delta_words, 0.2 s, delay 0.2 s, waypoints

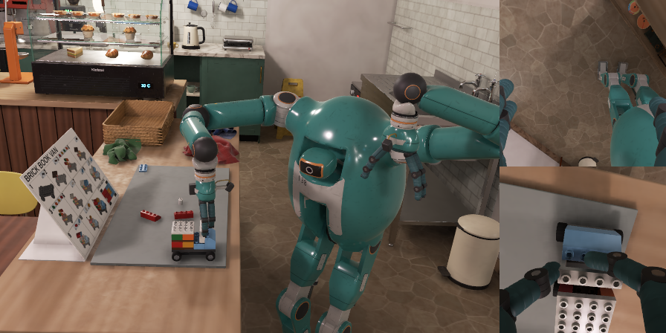R -98 702 1205, 2 100 -1, 26 -2 -97, 39, tips 0 -29 145, 12 10 141, -12 44 147. L 372 467 1037, 0 100 0, -72 0 69, 126, tips 0 75 145, 12 -74 147, -12 -74 147. Base. Camera 807, 2 39 92, 100 -5 0

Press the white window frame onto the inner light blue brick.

R down 9 tipaway 0 close 14t500523492i500500500m500466493 L down 1 tipaway 0 B500500500
